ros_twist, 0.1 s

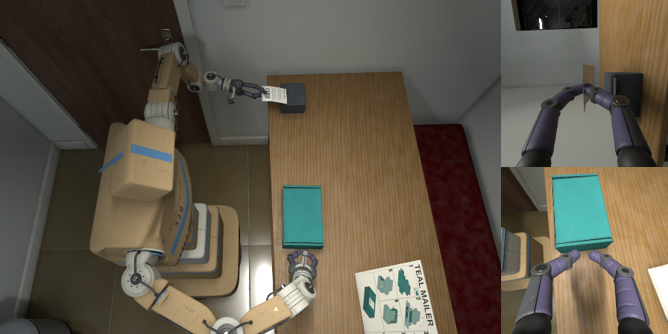R 528 -162 155, 14 63 -76, 98 -19 2, 13, tips 0 -15 146, 0 14 147. L 393 528 149, 96 -26 -2, -2 0 -100, 0, tips 0 4 145, 0 -6 146. Base. Camera 374 -397 1501, -2 39 -92, 100 0 -3

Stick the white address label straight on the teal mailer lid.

right_twist: {linear: {x: 0.000, y: 0.000, z: 0.000}, angular: {x: 0.00, y: 0.00, z: 0.00}}
right_gripper: {position: 0.013}
right_thumb: {thumb_x: 0.000, thumb_y: 0.000, thumb_z: 0.000}
right_index: {index_x: 0.000, index_y: 0.000, index_z: 0.000}
left_twist: {linear: {x: 0.078, y: -0.241, z: 0.015}, angular: {x: 0.00, y: 0.13, z: -0.03}}
left_gripper: {position: 0.000}
left_thumb: {thumb_x: 0.000, thumb_y: 0.000, thumb_z: 0.000}
left_index: {index_x: 0.000, index_y: 0.000, index_z: 0.000}
cmd_vel: {linear: {x: 0.000, y: 0.000}, angular: {z: 0.00}}
